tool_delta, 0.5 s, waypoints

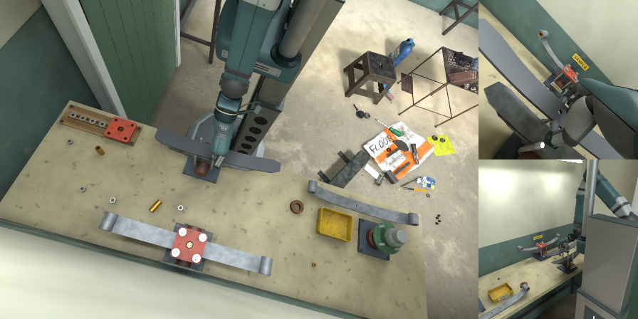R 81 701 296, -1 100 -3, -22 -3 -98, 23, tips 15 21 107, 16 74 108, 7 45 63. Base. Camera 866, 19 91 37, 98 -21 0

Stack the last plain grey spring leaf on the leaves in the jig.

R500500498500500500485t502520493i504480491m500500500 B521500500
